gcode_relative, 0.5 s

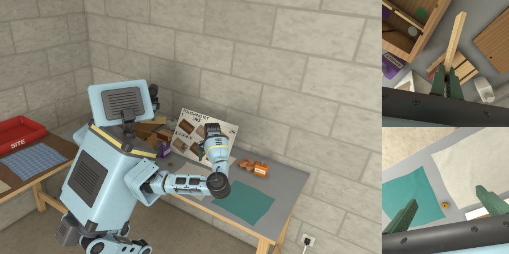R 411 -329 193, 0 0 -100, 1 100 0, 110. L 534 291 179, 1 1 -100, 72 69 1, 6. Base. Camera -645 -1161 1137, 64 60 -48, 70 -71 6

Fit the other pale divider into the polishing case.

T2 G91 G1 X-52.3 Y7.4 Z-0.5 A-0.4 B0.1 C19.3 S0.1
